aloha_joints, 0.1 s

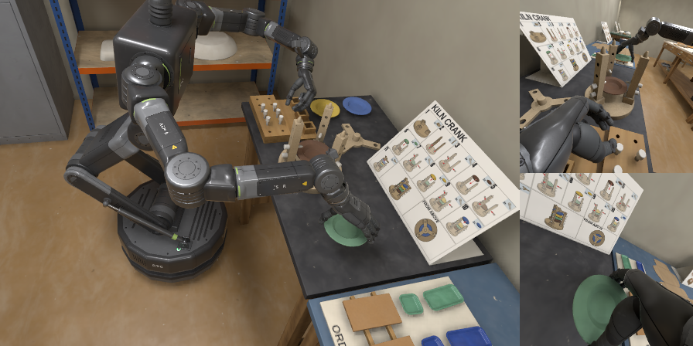R joints 86 57 -77 75 69 -60 24, 633 -413 905, 0 0 -100, 100 -7 0, 96, tips 15 -19 119, 21 116 119, 4 115 121, -13 111 120, -28 107 100. L joints 72 50 -69 98 115 -55 8, 459 83 917, -47 -53 -71, -76 65 1, 21, tips 15 -28 124, 24 -64 126, 6 -65 126, -10 -40 66, -21 -39 59. Torso joints 233. Base. Camera 382 -988 1669, 0 69 -73, 99 12 11
[1.262, 0.869, -1.200, 1.709, 2.016, -0.953, 0.145, 0.22, 0.015, -0.028, 0.124, 0.024, -0.064, 0.126, 0.006, -0.065, 0.126, -0.010, -0.040, 0.066, -0.021, -0.039, 0.059, 1.508, 0.998, -1.337, 1.304, 1.211, -1.041, 0.426, 1.00, 0.015, -0.019, 0.119, 0.021, 0.116, 0.119, 0.004, 0.115, 0.121, -0.013, 0.111, 0.120, -0.028, 0.107, 0.100, 0.233, 0.000, 0.000, 0.000]

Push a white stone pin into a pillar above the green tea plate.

[1.317, 0.960, -1.214, 1.959, 1.826, -1.027, -0.012, 0.22, 0.015, -0.028, 0.124, 0.024, -0.064, 0.126, 0.006, -0.065, 0.126, -0.010, -0.040, 0.066, -0.022, -0.039, 0.059, 1.590, 0.992, -1.293, 1.398, 1.266, -1.164, 0.378, 1.00, 0.015, -0.007, 0.123, 0.021, 0.108, 0.122, 0.004, 0.112, 0.121, -0.013, 0.109, 0.121, -0.028, 0.107, 0.100, 0.233, 0.000, 0.000, 0.000]
